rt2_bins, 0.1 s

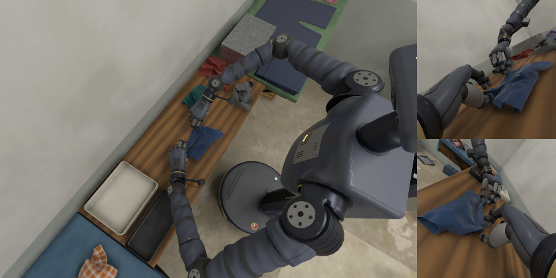R 527 -14 30, 2 27 -96, 5 96 27, 20, tips 15 29 124, 24 64 125, 7 65 125, -10 41 64, -21 39 60. L 515 120 29, 27 -66 -70, -51 52 -69, 16, tips 15 -31 124, 24 -63 125, 6 -62 125, -10 -41 64, -21 -39 58. Base. Camera 311 347 876, 14 -35 -92, -85 -52 7

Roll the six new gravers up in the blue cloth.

0 128 126 132 128 128 128 184 128 128 128 128 128 128 128 128 128 128 128 129 128 128 128 130 132 129 130 129 127 189 128 126 128 128 129 128 128 129 128 128 128 128 128 128 128 128 128 128
